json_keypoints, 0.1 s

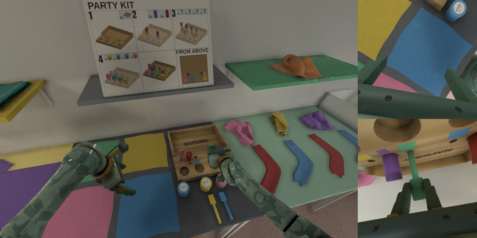R 518 -279 100, 89 0 -45, 0 100 -1, 25. L 407 123 171, 11 -32 -94, -94 -35 1, 110. Base. Head -12 42. Camera 116 -18 709, 73 -16 -67, -21 -98 0
{"right": {"points": [411.1, -278.7, 153.9, 518.5, -301.1, 100.5, 518.4, -256.3, 100.2]}, "left": {"points": [393.4, 161.6, 283.5, 345.8, 100.8, 170.9, 467.8, 145.7, 170.2]}, "base": [0.0, 0.0, 0.000], "head": [-0.211, 0.733]}

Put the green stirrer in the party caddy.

{"right": {"points": [410.4, -278.7, 154.3, 517.8, -309.6, 100.9, 517.6, -247.7, 100.5]}, "left": {"points": [393.3, 161.5, 283.5, 345.7, 100.8, 171.0, 467.7, 145.6, 170.2]}, "base": [-0.1, 0.0, 0.000]}
